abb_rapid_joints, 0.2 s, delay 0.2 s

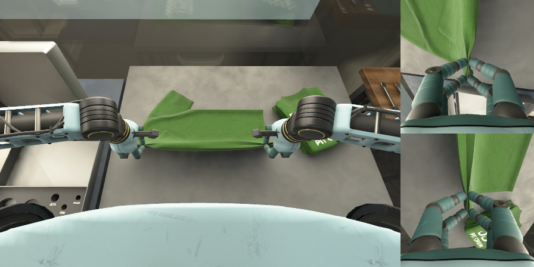R joints 64 71 -94 137 54 -74 72, 339 -219 120, 17 0 -99, 99 1 17, 1, tips 18 -8 129, 19 8 129, -19 9 129, -19 -8 129. L joints 68 65 -98 137 53 -76 78, 337 195 120, 17 0 -99, -99 -1 -17, 0, tips 19 10 128, 19 -7 128, -19 -8 129, -19 8 128. Torso joints 780. Base. Head 0 64. Camera 115 0 658, 43 0 -90, 0 -100 0
T_ROB_R: MoveAbsJ [64.1,71.0,-93.8,137.3,53.5,-74.3,71.6], vmax, fine, tool0;
T_ROB_R: g_MoveTo 0.6;
T_ROB_R: Set_thumb [18.3,-8.5,128.6];
T_ROB_R: Set_index [18.6,8.3,128.8];
T_ROB_R: Set_middle [-18.6,9.2,129.4];
T_ROB_R: Set_ring [-18.6,-7.5,128.9];
T_ROB_L: MoveAbsJ [68.1,65.2,-98.2,137.2,52.8,-76.3,78.2], vmax, fine, tool0;
T_ROB_L: g_MoveTo 0.1;
T_ROB_L: Set_thumb [18.7,9.7,128.4];
T_ROB_L: Set_index [18.6,-6.6,128.0];
T_ROB_L: Set_middle [-18.6,-7.7,128.6];
T_ROB_L: Set_ring [-18.6,7.5,128.1];
Set_torso [779.9];
Set_base [0.0,0.0,0.0];
Set_head [0.0,64.2];

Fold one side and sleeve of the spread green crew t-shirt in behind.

T_ROB_R: MoveAbsJ [62.1,71.4,-95.2,138.1,49.9,-73.2,73.2], vmax, fine, tool0;
T_ROB_R: g_MoveTo 0.0;
T_ROB_R: Set_thumb [18.5,16.9,112.0];
T_ROB_R: Set_index [18.6,-28.7,98.8];
T_ROB_R: Set_middle [-18.6,-29.2,98.0];
T_ROB_R: Set_ring [-18.6,29.6,98.0];
T_ROB_L: MoveAbsJ [66.5,65.6,-99.6,138.1,49.4,-75.4,79.7], vmax, fine, tool0;
T_ROB_L: g_MoveTo 0.0;
T_ROB_L: Set_thumb [18.6,-15.8,112.5];
T_ROB_L: Set_index [18.6,28.5,99.7];
T_ROB_L: Set_middle [-18.6,29.2,98.5];
T_ROB_L: Set_ring [-18.6,-27.7,99.2];
